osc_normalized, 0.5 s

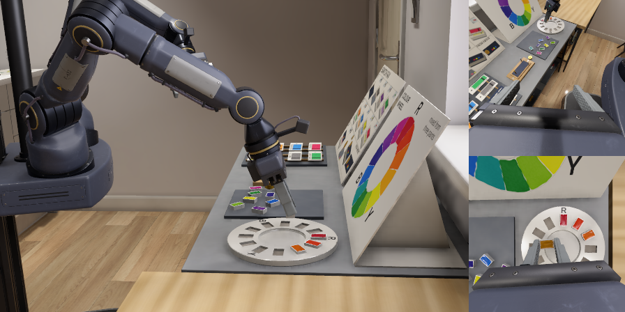R 536 -512 64, 35 -9 -93, -25 -97 0, 29. L 429 49 234, 13 -72 -68, -99 -13 -5, 110. Camera 234 -1562 453, 18 95 -25, 98 -19 -4

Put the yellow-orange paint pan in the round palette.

[-0.280, -0.520, -0.083, -0.002, 0.001, -0.145, 1.00, 0.000, -0.003, 0.000, 0.000, 0.000, 0.000, -1.00]
